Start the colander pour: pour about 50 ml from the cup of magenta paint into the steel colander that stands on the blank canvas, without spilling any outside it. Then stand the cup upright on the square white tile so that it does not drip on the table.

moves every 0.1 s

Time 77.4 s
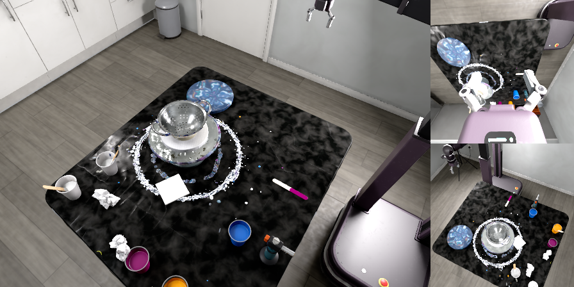C551 R596642518500600500583501444070e614593499

hold
R494500498500502501500
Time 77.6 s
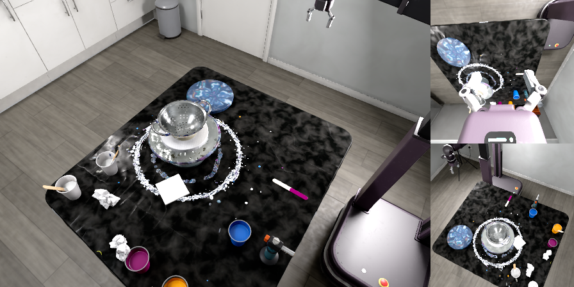C551 R596642518499600500583501444070e614593499

R486500495500505502500
R475500491499510503500
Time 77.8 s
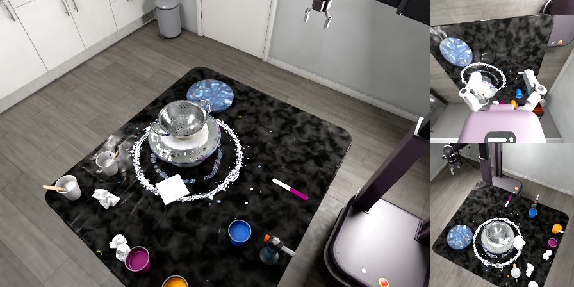C551 R593642517498600500580502440070e612593498

R465500487498514504500
R455499482497518505500
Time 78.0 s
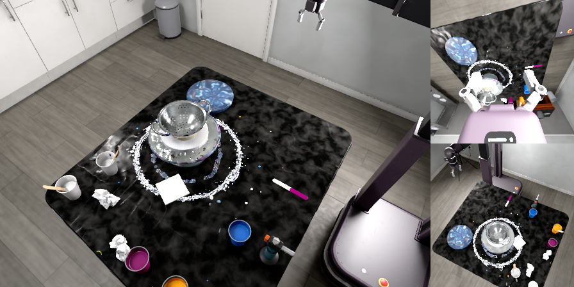C551 R584642513494600499572503431070e607593497

R447499477496521507500
R442498473495523507500
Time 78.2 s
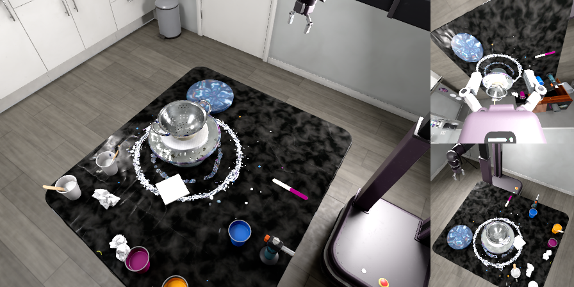C551 R575642510490599497563504423070e599593494

R442498470493524507500
R442497468492524506500
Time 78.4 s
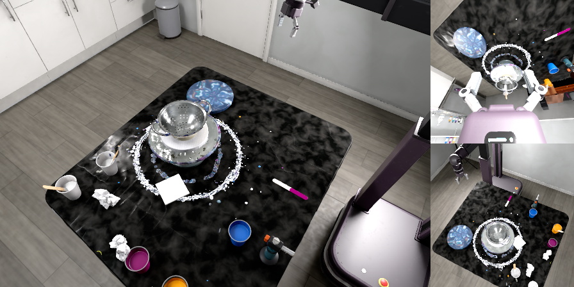C551 R560642501483598494544502410070e590593490

R444497467492523506500
R445497465491523505500
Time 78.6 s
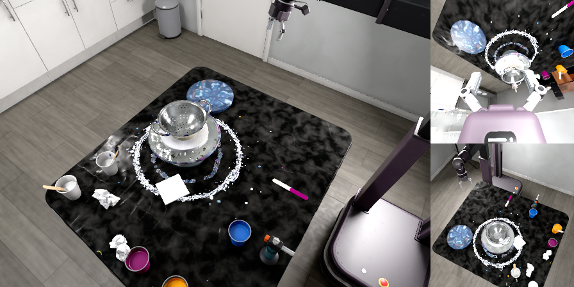C551 R548641494478597491528498404070e581593485

R447496463489523505500
R448496462488523504500
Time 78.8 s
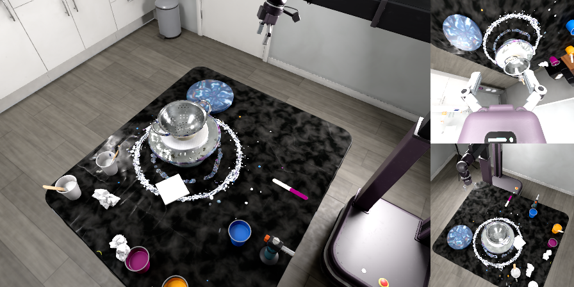C551 R536640485474596487512490401070e573593479

R449495460488523503500
R450495458488522503500
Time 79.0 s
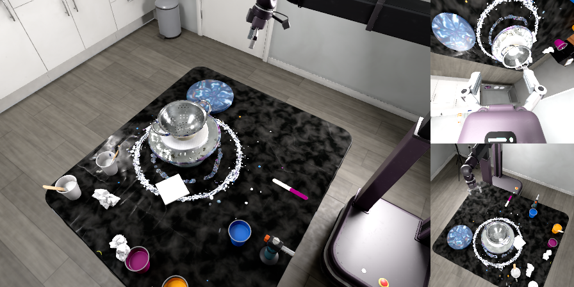C551 R525639477469594484495481402070e565593474

R452495457487522502500
R453494456486522501500
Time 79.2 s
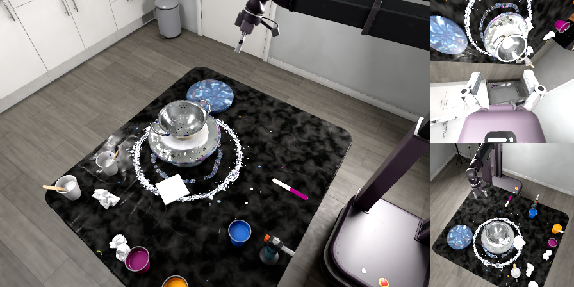C551 R515638467466592480479472406070e557593467

R455494454485521500500
R456494452484520500500
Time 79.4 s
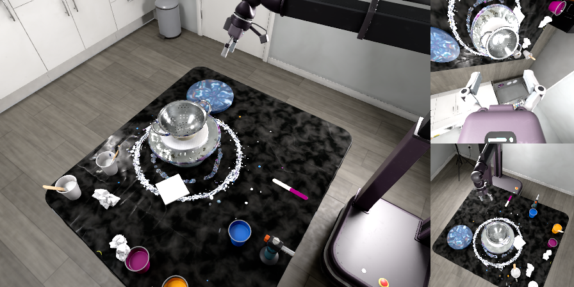C551 R505637457462589475465462414070e549593460

R457493451484520499500
R459493450484520498500
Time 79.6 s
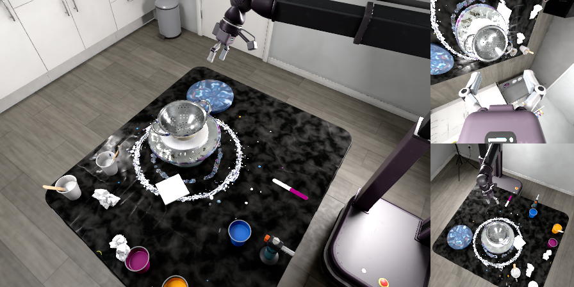C551 R496636446459587471453453426070e542594453

R461493449483520497500
R462493448482519496500
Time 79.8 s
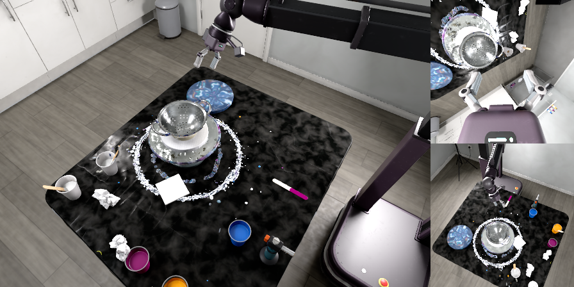C551 R488634434457584466441446440070e535593445

R464492447482519496500
R465492446482519495500
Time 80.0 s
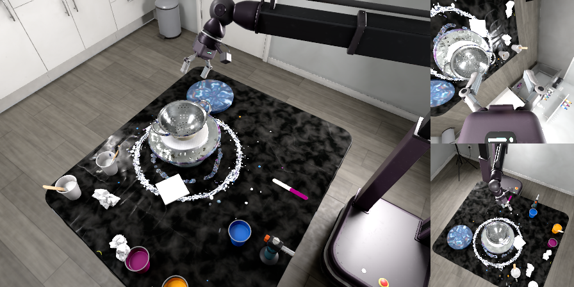C551 R480633423455580461432441457070e529593437

R467492445482518494500
R468492444481517493500
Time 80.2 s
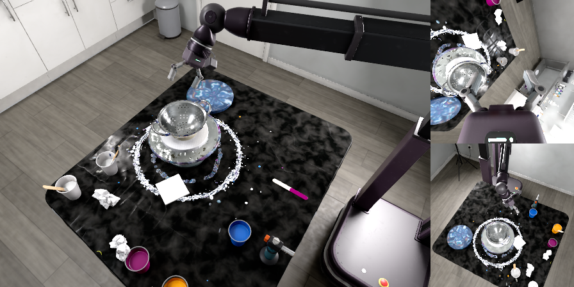C551 R473631411454577457424440474070e523593429

R470492444481517492500
R472491443481517492500
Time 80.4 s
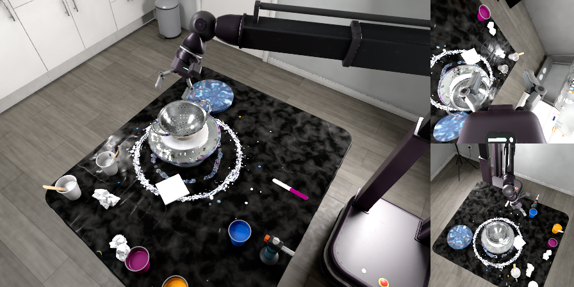C551 R467629398453574452418443493070e517593420

R473491442481516491500
R475491441481515490500
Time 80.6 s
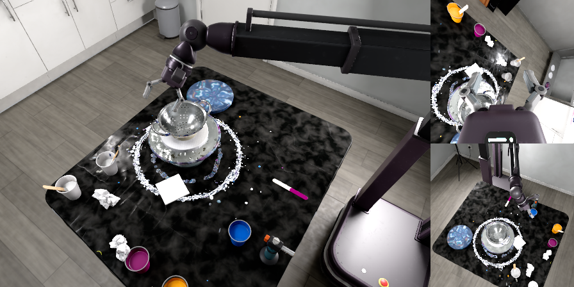C551 R462628385452570447414449510070e512593411

R476491440480515489500
R478491439480515488500
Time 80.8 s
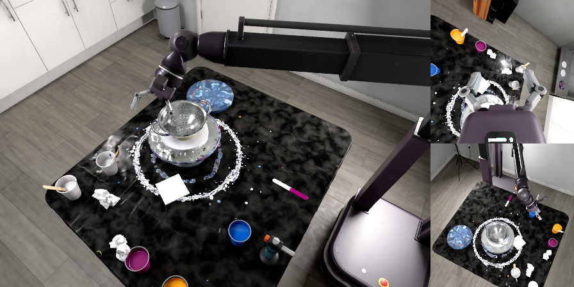C551 R457626372452566443412460527070e507593401

R480491440481514488500
R482491443482512488500
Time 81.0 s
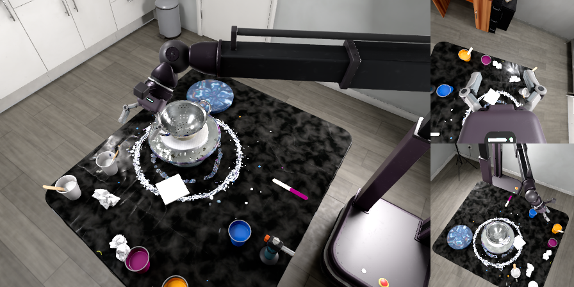C551 R453624359452563439413472540070e503593391

R485492449483511489500
R489493457486509490500
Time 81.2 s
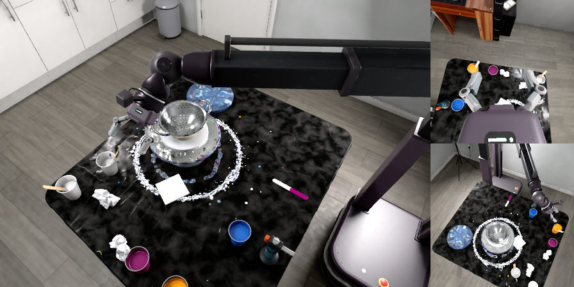C551 R450623348452559435414485550070e499594382

R492494464489507492500
R494495472491506493500
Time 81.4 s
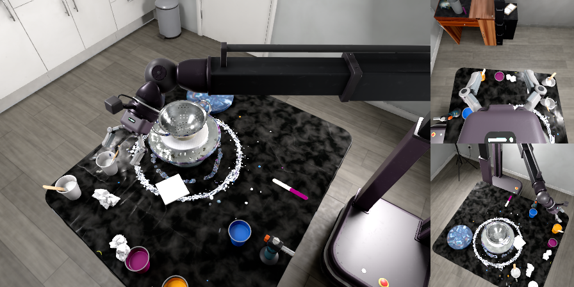C551 R448621341452557433416494554070e497594376

R495496480494504495500
R497497488496502497500
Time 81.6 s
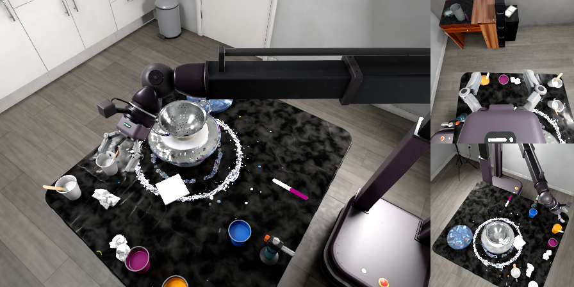C551 R447621337452556432418499557070e496594373

hold
hold
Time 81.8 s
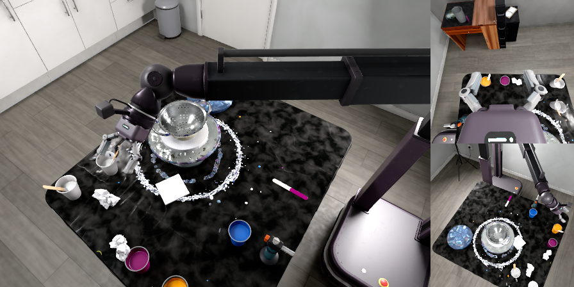C551 R447621337453555432418500557070e496594372

hold
R500501500
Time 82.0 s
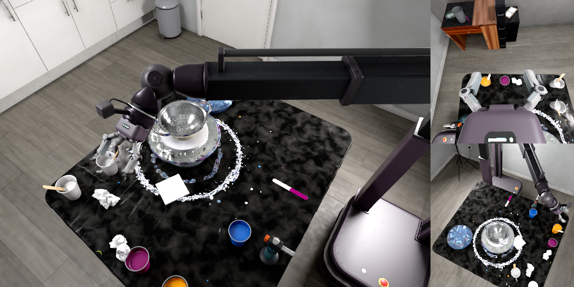C551 R447621337453555432418500557070e496594372

R500503500
R500506500e500506500
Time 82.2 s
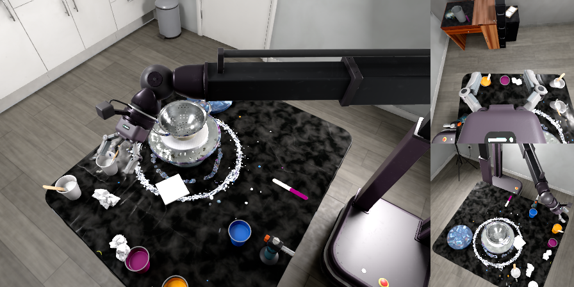C551 R447621337453555432418500557070e496594372

R500510500e500510500
R500514500e500514500
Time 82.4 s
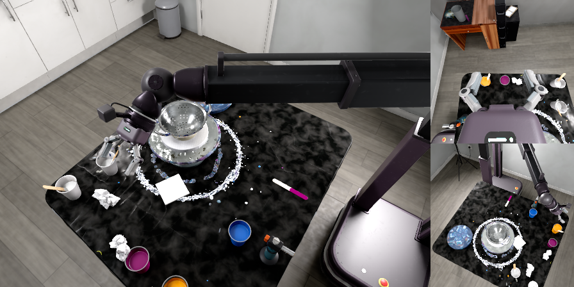C551 R447624337453555432418500557070e496596372

R500517500e500517500
R500520500e500519500
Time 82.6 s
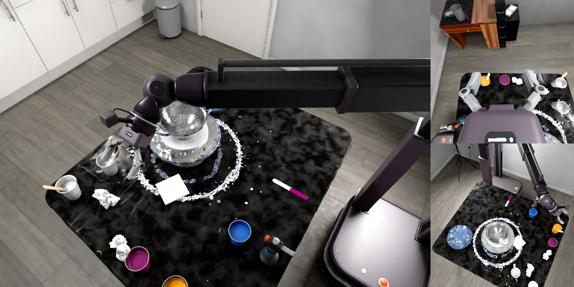C551 R447628337453555432418500557070e496600372

R500522500e500521499
R500525500e499522499
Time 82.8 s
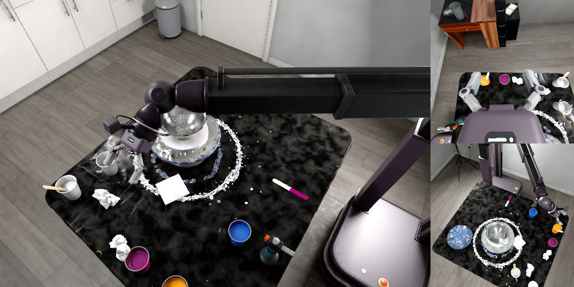C551 R447633337453556432418500557070e496604372

R500528500e499522498
R500528500e499522498
